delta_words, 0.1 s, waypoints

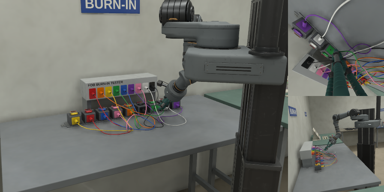R 100 462 1471, -36 69 63, 33 72 -61, 9. Base. Camera 526, 0 26 96, 100 0 0

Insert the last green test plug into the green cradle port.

R left 10 down 20 away 16 cw 1 close 9 B500500500
